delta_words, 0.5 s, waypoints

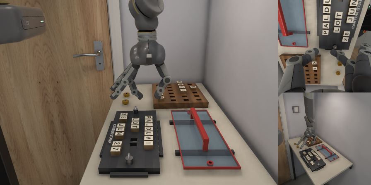R 22 258 660, 0 100 0, -100 0 4, 37, tips 0 -32 176, 30 115 165, 0 29 178, -30 124 158. Camera 354, -1 36 93, 100 4 0

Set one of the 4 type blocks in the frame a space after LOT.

R right 46 down 8 away 113 ccw 1 close 18t500511497i500508493m500487497r500497502
